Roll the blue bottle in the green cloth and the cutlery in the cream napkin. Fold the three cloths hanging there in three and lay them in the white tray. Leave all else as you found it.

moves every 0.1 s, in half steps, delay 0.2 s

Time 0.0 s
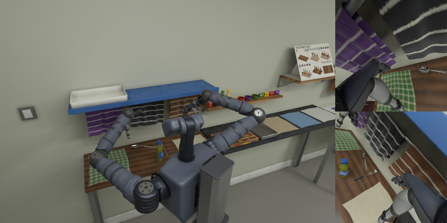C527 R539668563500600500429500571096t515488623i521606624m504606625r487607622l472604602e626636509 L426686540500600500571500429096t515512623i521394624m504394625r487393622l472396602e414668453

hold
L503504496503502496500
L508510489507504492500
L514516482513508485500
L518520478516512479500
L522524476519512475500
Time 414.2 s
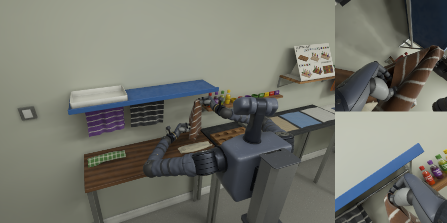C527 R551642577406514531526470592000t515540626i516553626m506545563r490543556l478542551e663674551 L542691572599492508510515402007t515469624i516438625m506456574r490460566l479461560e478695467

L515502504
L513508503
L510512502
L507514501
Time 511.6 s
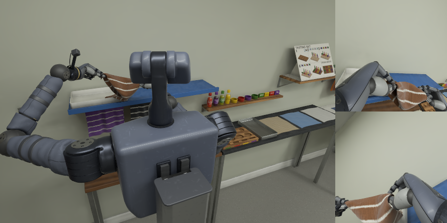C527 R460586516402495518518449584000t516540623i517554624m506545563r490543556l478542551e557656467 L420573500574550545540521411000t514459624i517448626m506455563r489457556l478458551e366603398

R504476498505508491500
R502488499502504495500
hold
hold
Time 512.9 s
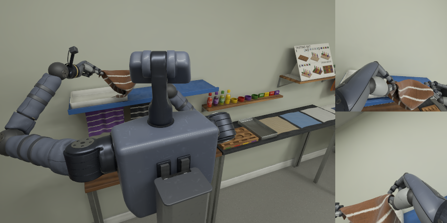C527 R460572515405507529520441578000t516540623i517554624m506545563r490543556l478542551e555644477 L417568499573548549544523413000t514459624i517448626m506455563r489457556l478458551e366602397

R483458493e470468521 L481462489508490494500e496486487
R483458493e471468519 L481462489509490496500
R482458491e470468517 L479460490507488496500
R479458490e468468516 L479462490506488495500
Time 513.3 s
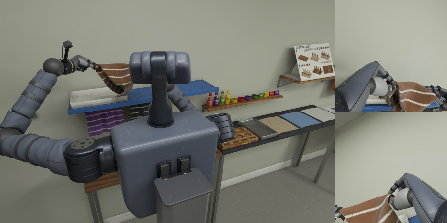C527 R456562514405507529520441578000t516540623i517554624m506545563r490543556l478542551e549638482 L413559497570542558551526418000t514459624i517448626m506455563r489457556l478458551e365599394

R480458492e467468514 L479462488506490495500
R480458492e469468513 L479462488507490496500
R480460492e468466511 L479462488509488496500
R480460492501500502500e471468510 L479462490508488494500
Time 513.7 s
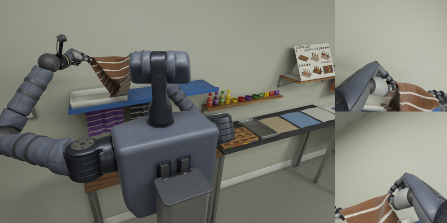C527 R452553512405507529520441578000t516540623i517554624m506545563r490543556l478542551e542631485 L408550495566536565559528424000t514459625i517448626m506455563r489457556l478458551e364596393

R479460493 L479464490506488495500
R479462493 L478464491507490496500
R477462494 L476462492507490496500
R475462494e483454511 L474462493508488494500
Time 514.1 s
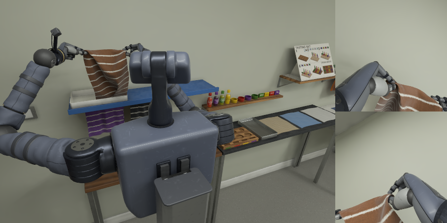C527 R447544511405507529520441578000t516540623i517554624m506545563r490543556l478542551e535623487 L403542493562530573566530432000t514459625i517449626m506455563r489457556l478458551e364594392

R475462494e495442513 L477464494508488494500
R478462495e500440513 L475464494507488496500
R476464496e498440510 L475464494507490496500
R474464497e499444507 L475466494506490495500
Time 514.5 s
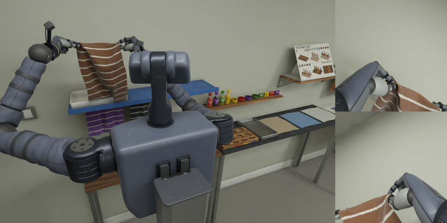C527 R441536509405507529520441578000t516540623i517554624m506545563r490543556l478542551e531613489 L397534492556523579573531439000t514459625i517449626m506455563r489457556l478458551e364592392

R474464497e493442504 L473464495508488494500
R474466497e484454499 L473468495508488494500
R480474496e480470496 L480476496505492497500
R487482497e487482497 L487482497504494498500
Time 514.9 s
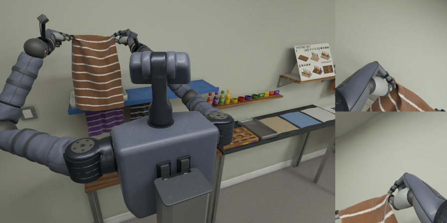C527 R436529509405507529520441578000t516540623i517554624m506545563r490543556l478542551e530601491 L391526491550517585579531447000t514460625i517449626m506455563r489457556l478458551e364590392

R496494500
R500498500 L500498500
hold
hold
